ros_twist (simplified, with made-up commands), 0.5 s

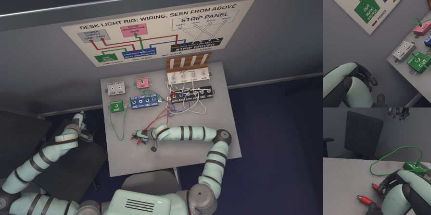R 381 22 24, -39 31 -87, 62 78 0, 13, tips 14 22 90, 15 57 91, 5 36 63. L 508 256 175, 0 0 -100, -100 0 0, 11, tips 14 -23 90, 14 -57 91, 5 -36 62. Base. Camera 356 -116 1150, 17 -1 -99, -14 -99 -2

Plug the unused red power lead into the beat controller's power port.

right_twist: {linear: {x: -0.004, y: 0.003, z: -0.010}, angular: {x: 0.00, y: 0.00, z: 0.00}}
right_gripper: {position: 0.013}
right_thumb: {thumb_x: 0.000, thumb_y: 0.000, thumb_z: 0.000}
right_index: {index_x: 0.000, index_y: 0.000, index_z: 0.000}
right_middle: {middle_x: 0.000, middle_y: 0.000, middle_z: 0.000}
left_twist: {linear: {x: 0.000, y: 0.000, z: 0.000}, angular: {x: 0.00, y: 0.00, z: 0.00}}
left_gripper: {position: 0.012}
left_thumb: {thumb_x: 0.000, thumb_y: 0.000, thumb_z: 0.000}
left_index: {index_x: 0.000, index_y: 0.000, index_z: 0.000}
left_middle: {middle_x: 0.000, middle_y: 0.000, middle_z: 0.000}
cmd_vel: {linear: {x: 0.000, y: 0.000}, angular: {z: 0.000}}
